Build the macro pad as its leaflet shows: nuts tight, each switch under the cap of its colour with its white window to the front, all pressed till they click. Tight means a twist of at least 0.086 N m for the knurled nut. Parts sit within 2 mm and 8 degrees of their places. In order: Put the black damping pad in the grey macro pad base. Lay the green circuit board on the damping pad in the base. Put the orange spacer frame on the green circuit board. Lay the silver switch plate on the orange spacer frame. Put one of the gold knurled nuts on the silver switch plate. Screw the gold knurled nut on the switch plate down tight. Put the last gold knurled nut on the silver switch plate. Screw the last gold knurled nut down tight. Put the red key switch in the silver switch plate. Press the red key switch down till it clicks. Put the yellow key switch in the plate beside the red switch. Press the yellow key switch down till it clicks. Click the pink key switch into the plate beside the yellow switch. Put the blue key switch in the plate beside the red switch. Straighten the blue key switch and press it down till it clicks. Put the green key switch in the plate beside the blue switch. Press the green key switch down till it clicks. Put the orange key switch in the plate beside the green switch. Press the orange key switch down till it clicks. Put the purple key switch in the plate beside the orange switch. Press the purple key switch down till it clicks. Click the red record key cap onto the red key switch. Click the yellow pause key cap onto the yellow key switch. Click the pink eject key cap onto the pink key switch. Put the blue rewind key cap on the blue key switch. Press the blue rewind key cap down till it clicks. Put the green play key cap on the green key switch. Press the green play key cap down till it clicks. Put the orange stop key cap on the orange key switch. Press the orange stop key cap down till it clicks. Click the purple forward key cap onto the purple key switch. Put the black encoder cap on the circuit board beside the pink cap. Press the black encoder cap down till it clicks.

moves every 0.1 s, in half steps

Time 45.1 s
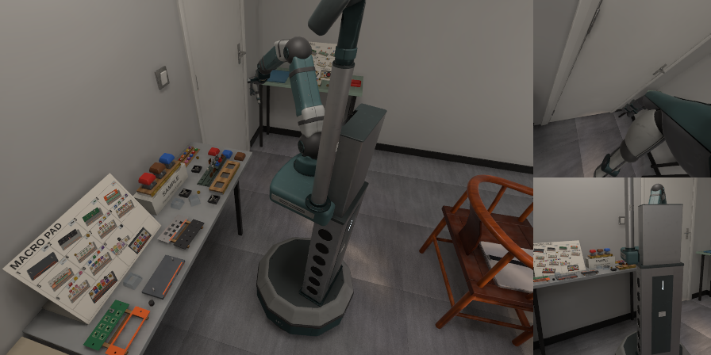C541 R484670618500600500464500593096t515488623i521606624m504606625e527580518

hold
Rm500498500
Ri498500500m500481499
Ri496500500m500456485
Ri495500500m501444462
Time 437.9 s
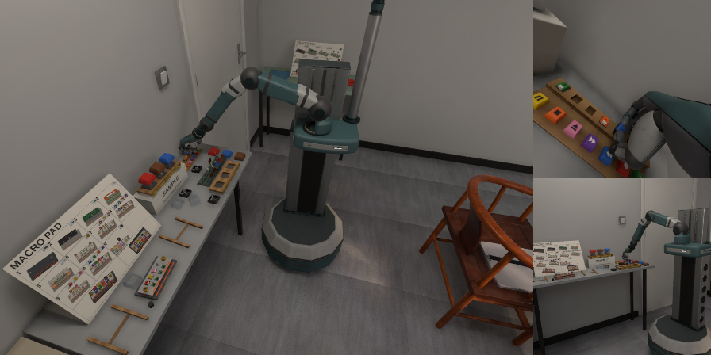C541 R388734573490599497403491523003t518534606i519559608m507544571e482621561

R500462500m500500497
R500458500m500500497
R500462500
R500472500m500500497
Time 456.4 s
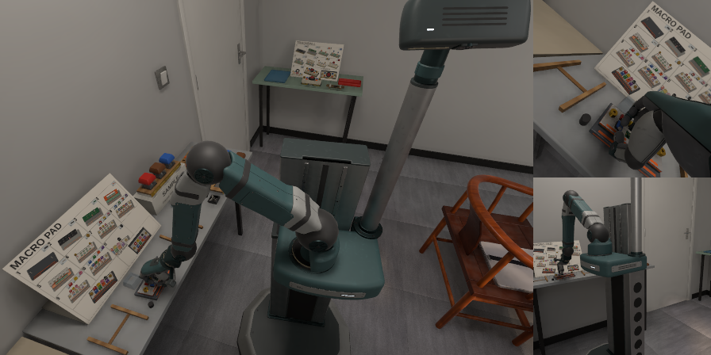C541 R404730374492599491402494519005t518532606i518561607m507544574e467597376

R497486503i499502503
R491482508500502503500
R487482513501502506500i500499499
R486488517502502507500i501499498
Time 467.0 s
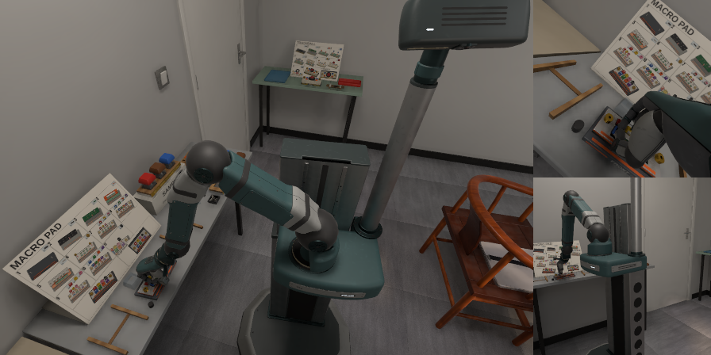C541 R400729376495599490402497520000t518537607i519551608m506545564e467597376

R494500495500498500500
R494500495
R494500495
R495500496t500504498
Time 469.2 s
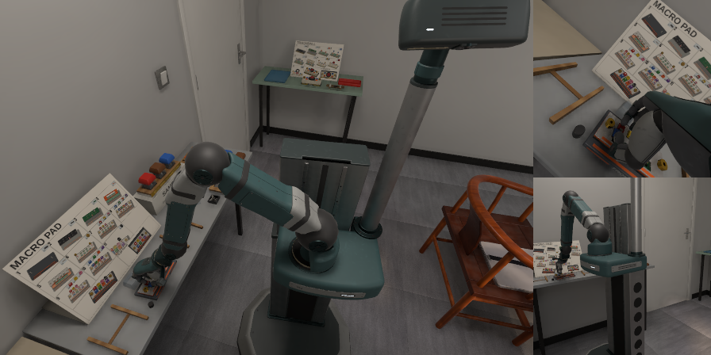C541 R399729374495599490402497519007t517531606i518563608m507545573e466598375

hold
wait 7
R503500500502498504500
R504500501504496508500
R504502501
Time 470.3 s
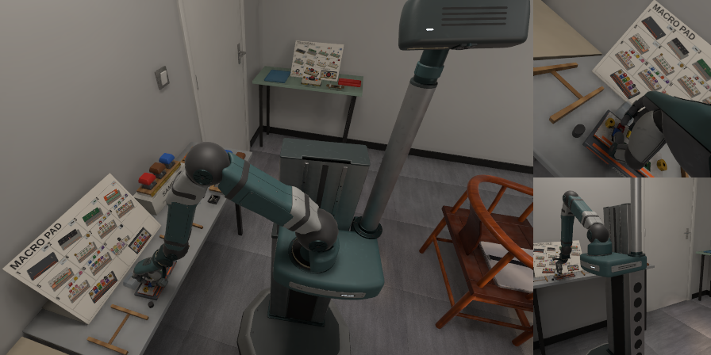C541 R399729374492599491402494518007t517531606i518563608m507544574e466598375

hold
R500502500
hold
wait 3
Rt500505500i500495500
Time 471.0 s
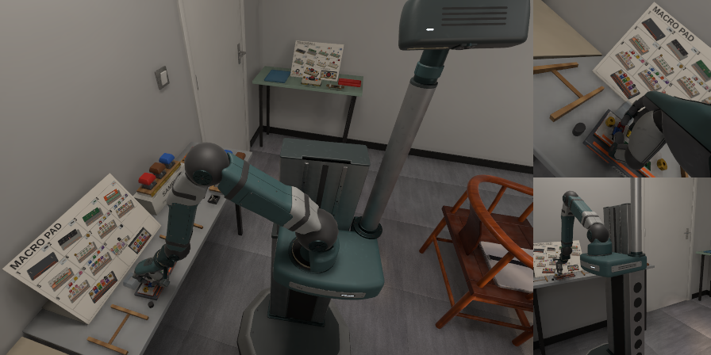C541 R399729374492599492402493518007t517531606i518563608m507544574e466598375

hold
Ri500495500
Ri501495500
Rt500501500i501495500
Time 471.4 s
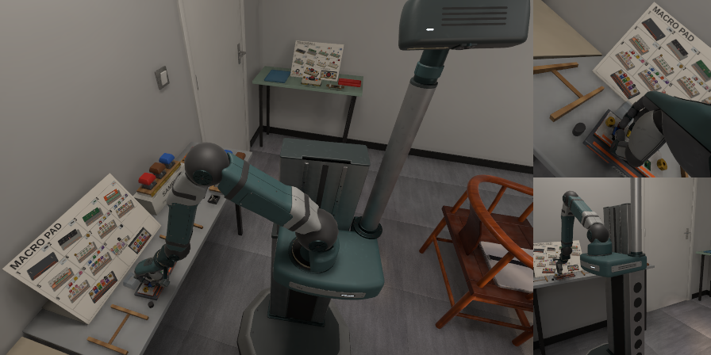C541 R399729374492599492402493518000t517536607i519557608m507544574e466598375

Rt500496500i501495500
Rt500498499i500499499
Rt500502498i500497498m500500499
Rt500504500i500497500m500500501
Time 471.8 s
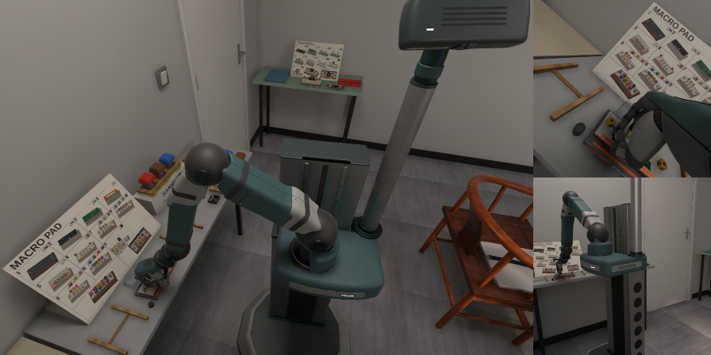C541 R399729374492599492402493518000t518536605i519553607m507544573e466598375

Rt500504501
Rt500503501
Rt500500499i500499499
Rt501502498i501497498m500500497
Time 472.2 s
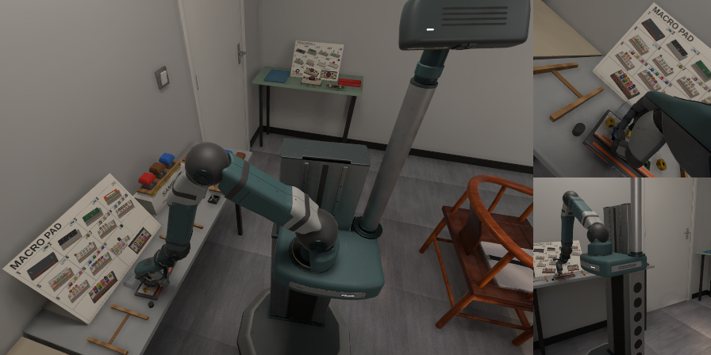C541 R399729374491599492402493518000t517537607i519552608m507544575e466598375

hold
Rt501504498i501496498m500500497
Ri500497499m500500497
Rm500500497
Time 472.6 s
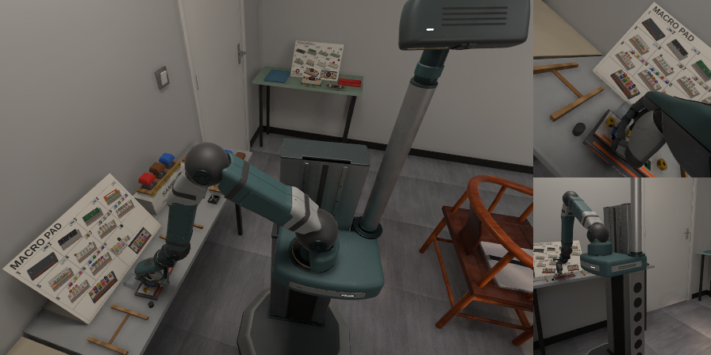C541 R399729374492599492402493518000t518538606i520549607m507544570e466598375

Rt500504499i500498499m500500497
Rt500505498i500497498m500500497
Rm500500497
Ri501497498m500500497
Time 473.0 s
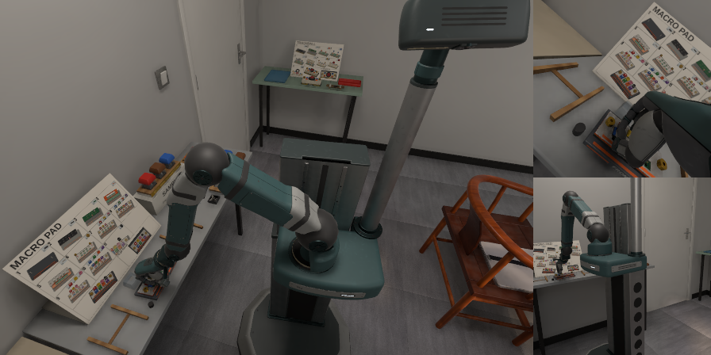C541 R399729374492599492402493518000t518539606i520549607m507544567e466598375

Rm500500497
hold
Rm500501498
hold
Rm500501499
hold
Ri500498499
Rt500499500i499503500m500499504
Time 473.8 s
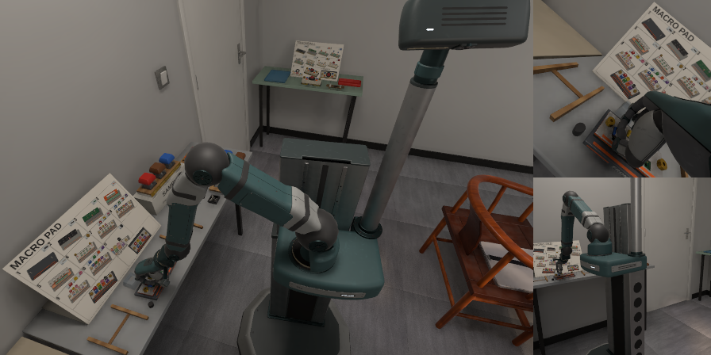C541 R399729374492599492402493518000t518539606i520549607m507545563e466598375

Rt500495501i499510501m499500507
Rt500493502i498511501m499499510
Rt500494501
Rt500497500m500500502
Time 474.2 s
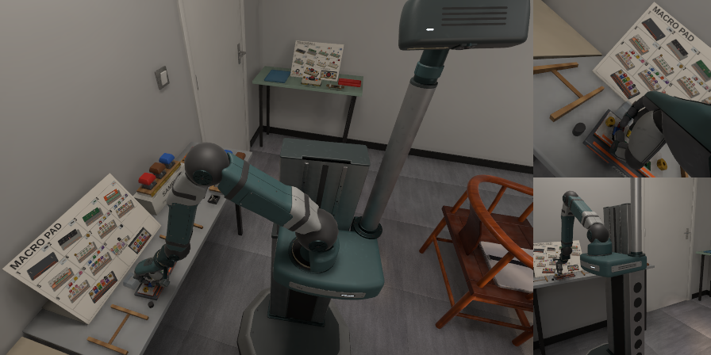C541 R399729374492599492402493518004t517533607i518560608m506544573e466598375

Rm500500502
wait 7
R500502500
R498504499
hold
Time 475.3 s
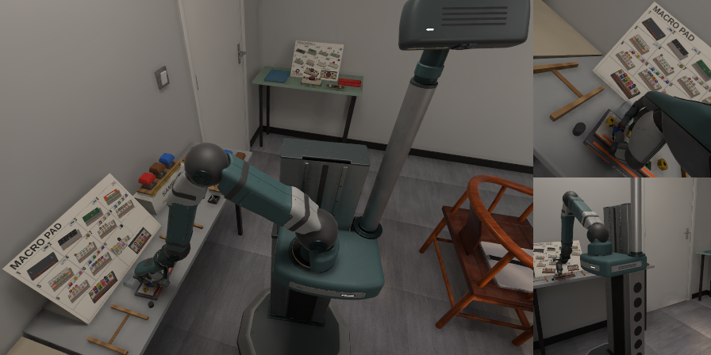C541 R399730374492599492402493518005t517532606i518561608m506544574e466598375

hold
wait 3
Rt500505500i500495500
hold
Ri501495500
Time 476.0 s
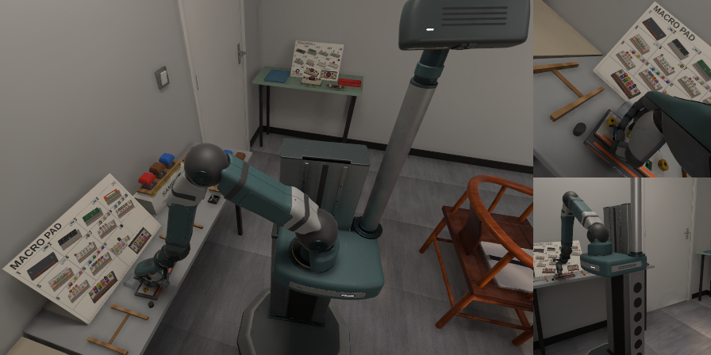C541 R399730374492599492402493517000t517536606i518558608m506544574e466599375

Rt500498500i501495500
Ri501495500
Ri500497500
Rt500502499i500498498m500500499
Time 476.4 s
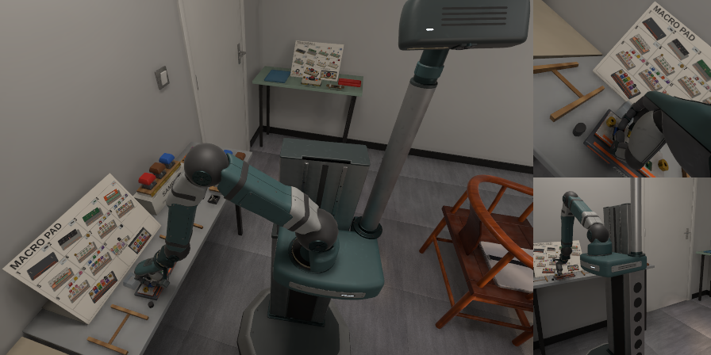C541 R399730374492599492402493517000t517534606i519553608m506544574e466599375

Rt501506498i501496497m500500497
hold
Rt500504501i500499501m500500501
Rt499500500
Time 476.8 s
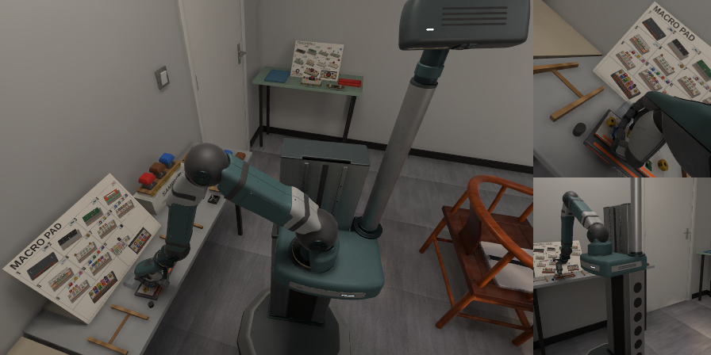C541 R399730374491599492402493517000t518537606i520552608m506543573e466598375

Rt500502499i500498499m500500499
Rt501503498i501496497m500500497
hold
Rt501505498i501495497m500500497
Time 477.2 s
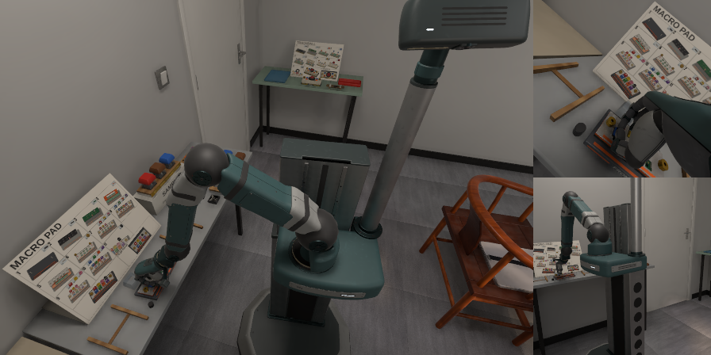C541 R399730374492599492402493517000t518537606i520552608m506544571e466598375

Rt500505498m500500497
Rm500500497
Rm500500497
hold
Rm500500497
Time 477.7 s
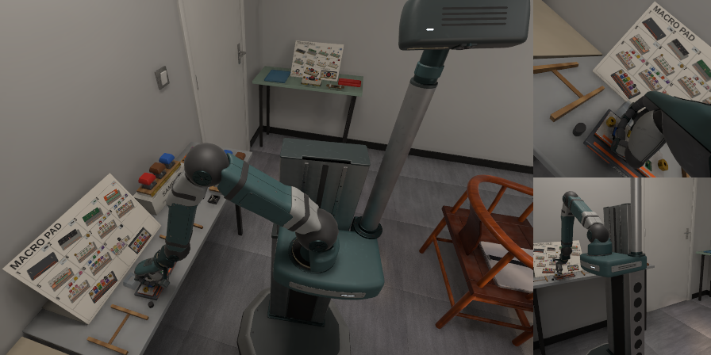C541 R399730374492599492402493517000t518537606i520552608m506544566e466598375

R500498500
R502498501499502502500
R505498504494508501500t500504498m500501498
R506498508492512501500
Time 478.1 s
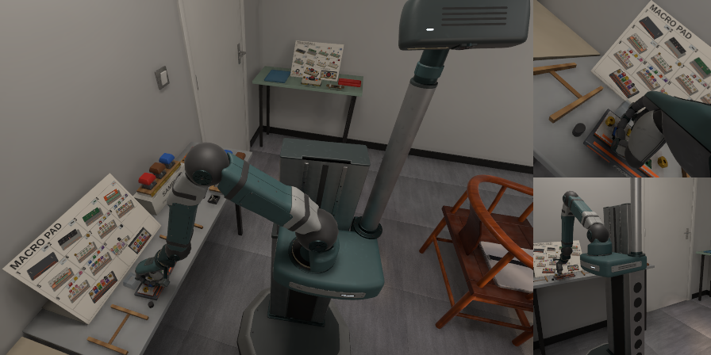C541 R399730375491599489402493521000t518537606i520552608m506544564e466598376

R506498508490514499500
R506500505492510501500
hold
hold
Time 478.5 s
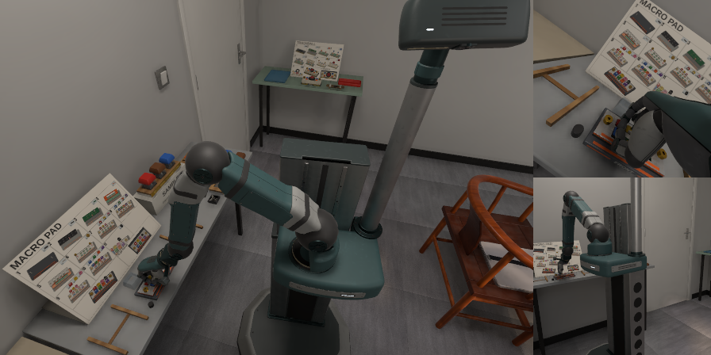C541 R400729375490598486404494527000t518537606i520552608m506545563e466598376

R500500500500500500500
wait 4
R499500502
hold
hold
R502502501
R502504501
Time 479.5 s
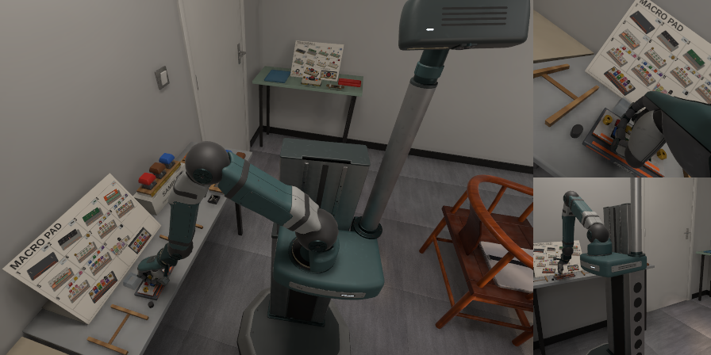C541 R400730376490598486404494527000t518537606i520552608m506545563e466598376

R500504500
R500504500
R500504500
hold
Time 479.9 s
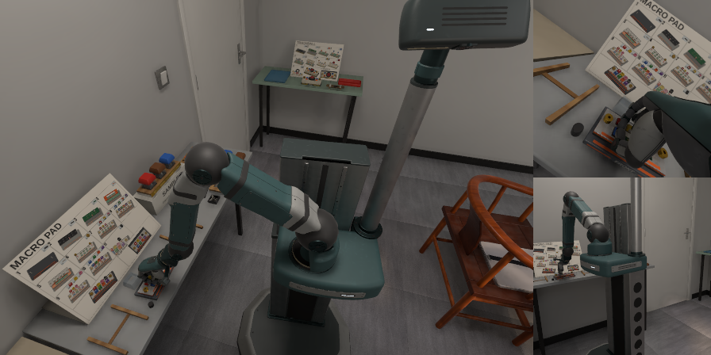C541 R400731376490598486404494527000t518537606i520552608m506545563e466599376

hold
hold
hold
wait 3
Rt500502499i500497498
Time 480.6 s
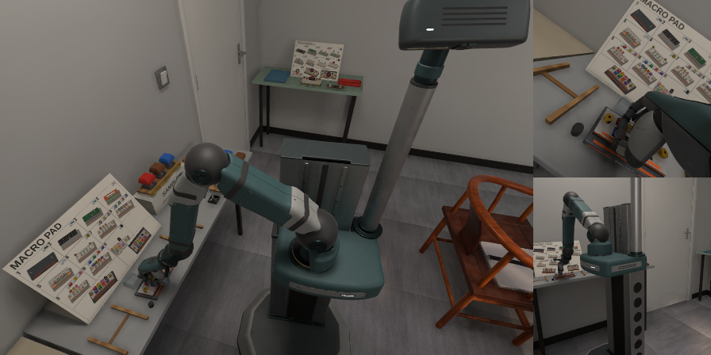C541 R400731376490598486404494527000t518537606i520552608m506545563e466599376

Rt500501500i500499500
Rt500498500i500502500
Rt500495501i500505500
Rt500492501i499510500m500499503
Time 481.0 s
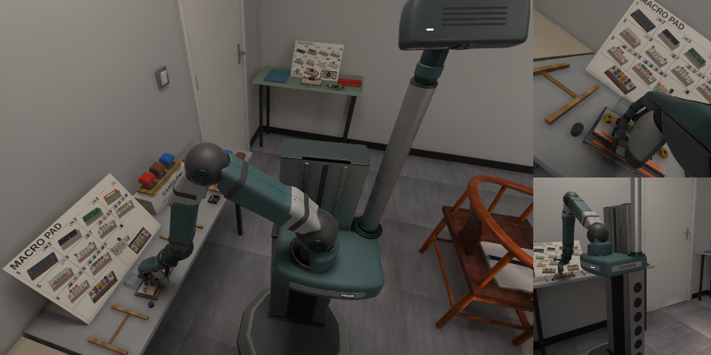C541 R400731376490598486404494527000t518537606i520552608m506545563e466599377

Rt500496500m500500506
Ri499505500m500498507
Ri499502500m500500506
R505498497t500501500m500500505
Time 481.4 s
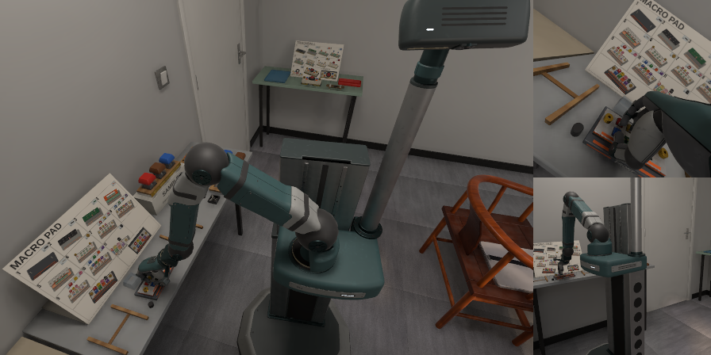C541 R400731376490598486404494527005t518532606i519561608m506543570e466599377

R518492491498500499500i499500500
R523492491m500500503
R518500494
R509510495
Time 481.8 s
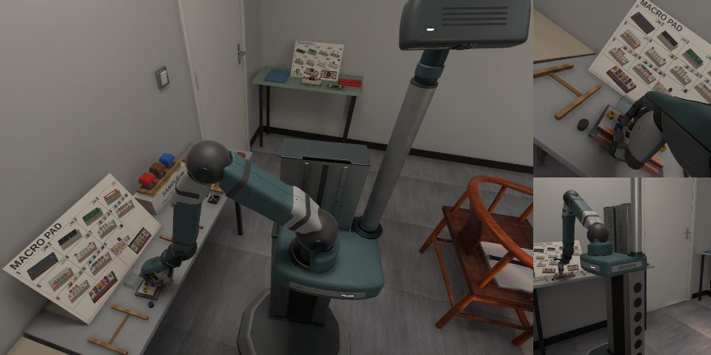C541 R404730374490598485404494527005t518532607i518562608m506543574e467597376

R503512497
R501510498
hold
hold
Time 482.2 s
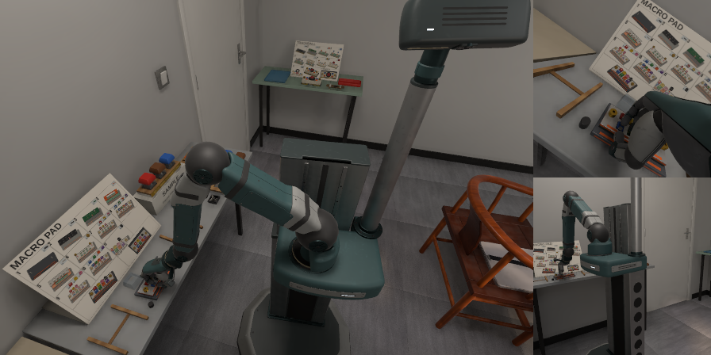C541 R404731374490598485404494527005t518532606i518561607m506543574e466598376

hold
R501492498t500499500i500502502
R501478498
R500468500
R500470500
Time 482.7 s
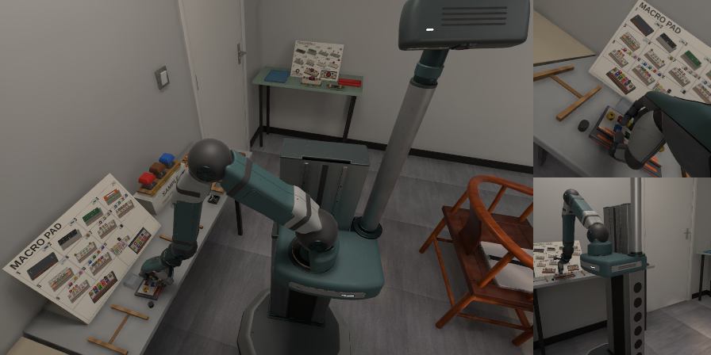C541 R404728374490598485404494527006t518532606i518563608m506543574e469595376

R500480500i500500499
hold
hold
hold
hold
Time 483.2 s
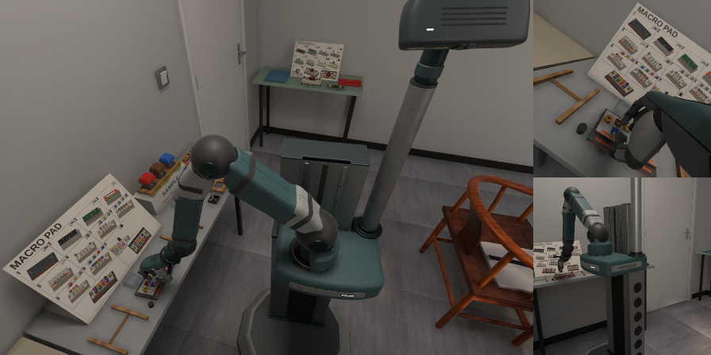C541 R404725374490598485404495527007t518531606i518563608m506543574e470593376

B498500500
B493500500
B486500500
B478500500
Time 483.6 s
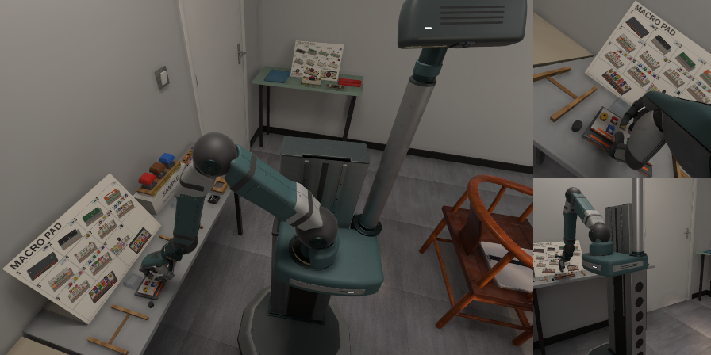C541 R405725376490598485404495527007t518531606i518563608m506543574e471593378

B469500500
B462500501
B455500501
B449500501
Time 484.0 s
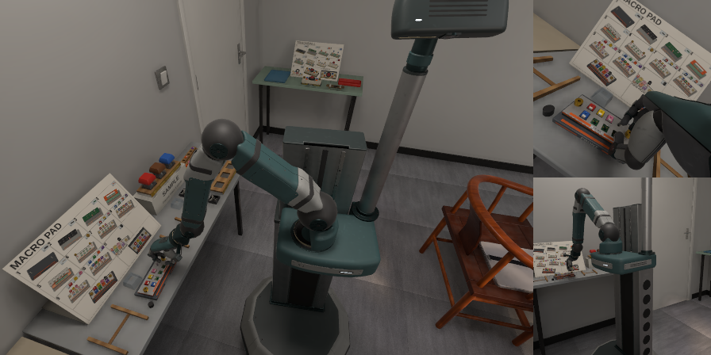C541 R407725394490598485404495527007t518531606i518563608m506543574e473593393

B443500500
B439500500
B434500501
B430500501
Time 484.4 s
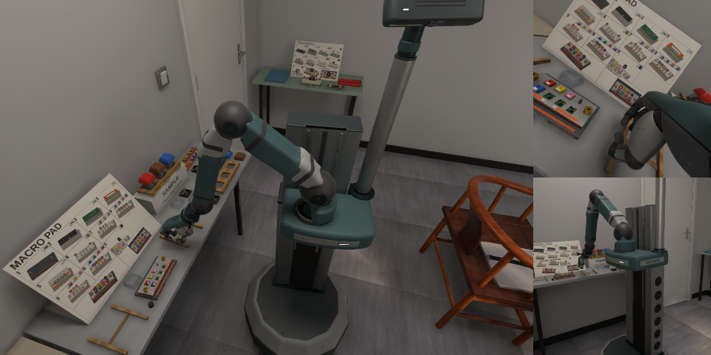C541 R411725419490598485404495527007t518531606i518563608m506543574e477593417

B427500501
B426500500
B424500501
B425500501
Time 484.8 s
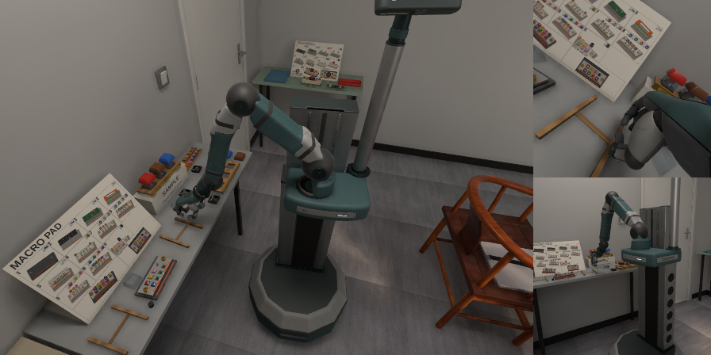C541 R416725450490598485404495527007t518531606i518563608m506543574e481593448

B425500501
B427500501
B429500501
B432500500
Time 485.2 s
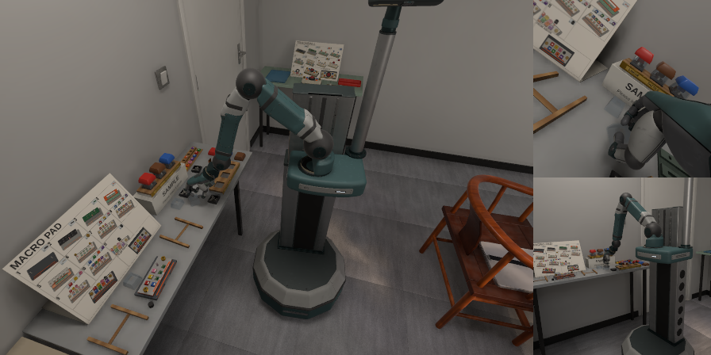C541 R420725479490598485404495526007t518531606i518563608m506543574e486593478

B437500500
B441500501
B447500501
B453500500
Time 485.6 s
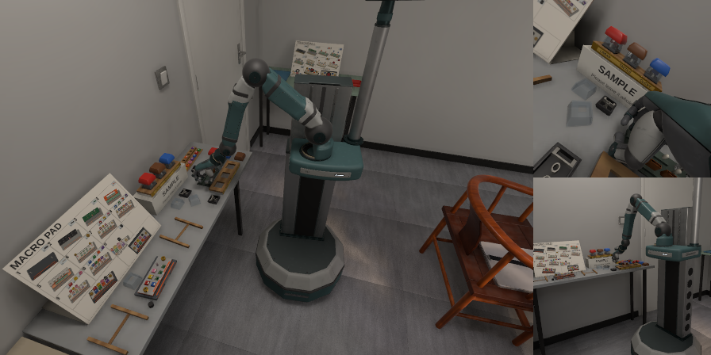C541 R424725500490598485404495526007t518531606i518563608m506543574e490593502

B459500500
B466500500
B474500500
B482500500
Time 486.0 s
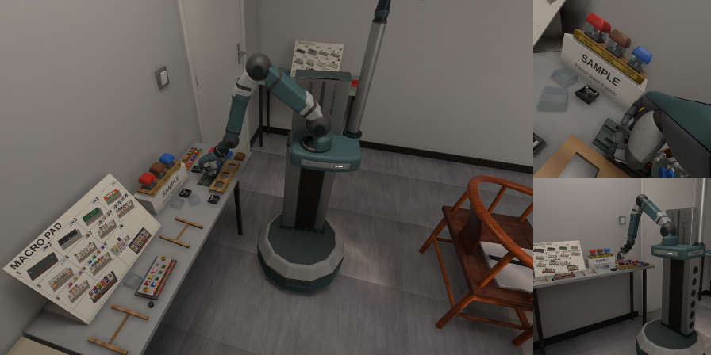C541 R426725515490598485404495526007t518531606i518563608m506543574e492593517

B490500500
hold
hold
hold
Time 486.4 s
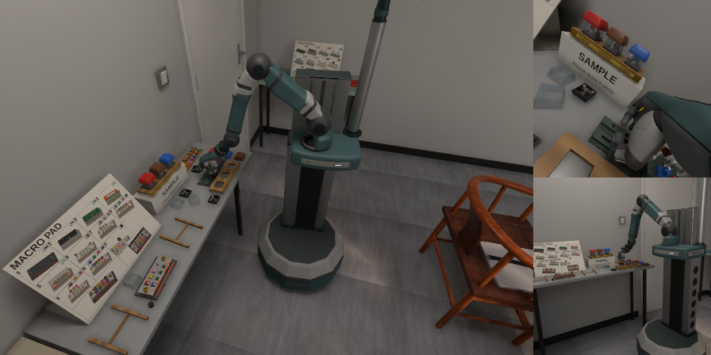C541 R426725517490598485404495526007t518531606i518563608m506543574e492593519

hold
R481500513
R460500526503500500500
R438500542507500498500
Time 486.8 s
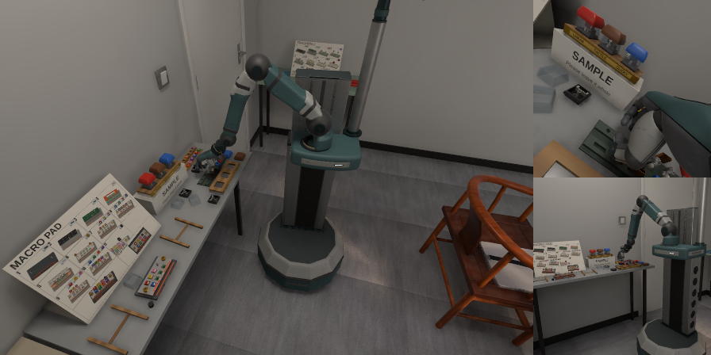C541 R422725519490599486404494527007t518531606i518563608m506543574e491594520

R424500554508500499500
R412500562508500499500
R409500565510498498500
R409500565510498498500
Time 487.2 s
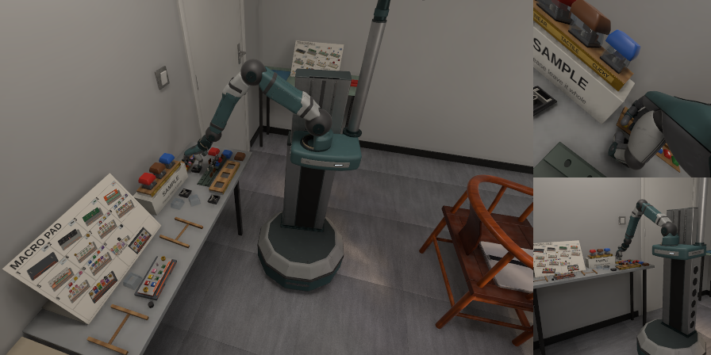C541 R405725531492599492403495526007t518531606i518563608m506543574e486601525

R408500566508498499500
R412504562508498499500
R423512555508496499500
R451526537
